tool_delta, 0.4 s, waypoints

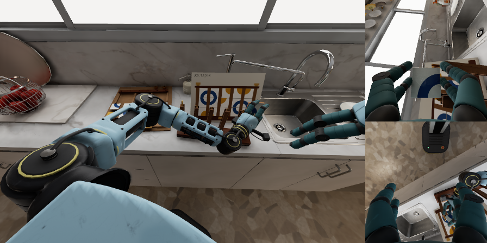R 306 225 116, 0 100 0, -85 0 52, 112, tips 19 -66 131, 19 66 131, -19 66 131, -19 -66 131. L 319 361 376, 73 -6 69, 11 99 -2, 51, tips 18 34 131, 19 -34 131, -19 -35 131, -19 35 131. Base. Head 32 49. Camera 1532, 0 75 66, 100 0 0

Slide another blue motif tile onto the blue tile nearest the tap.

R500500500i500500500m500500500 L497500505500499500501t500500500i500500500m500522495r500474494 B500500500
